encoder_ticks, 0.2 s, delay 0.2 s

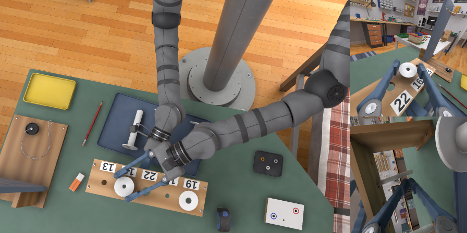R joints 6 5 -13 87 -46 -38 -15, 663 -266 69, 93 -28 -24, -23 7 -97, 0. L joints 57 -3 -82 60 -3 -14 -111, 666 -279 194, 60 -76 -24, -79 -62 0, 53. Camera 647 -154 979, -24 -3 -97, -16 99 1
2112,2103,1899,3034,1525,1611,1881,0,2698,2014,1110,2731,2014,1885,788,53

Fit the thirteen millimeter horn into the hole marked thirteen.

2098,2093,1892,3043,1504,1603,1896,1,2921,2010,903,2788,2371,1784,809,44
